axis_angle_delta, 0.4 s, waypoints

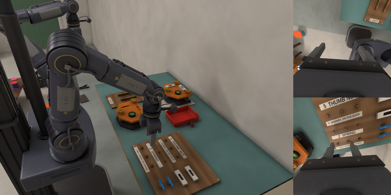R 374 -286 81, 0 0 -100, -17 -99 0, 50. L 202 382 276, 0 0 -100, 10 -100 0, 110. Base. Camera 107 -821 663, 35 77 -54, 91 -40 2

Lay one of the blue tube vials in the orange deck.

right position: 0.4 -16.8 -2.2; rotation: -0.01 0.00 1.00 9.8
left position: 0.0 -0.1 0.0
base: 0.0 0.0 0.0
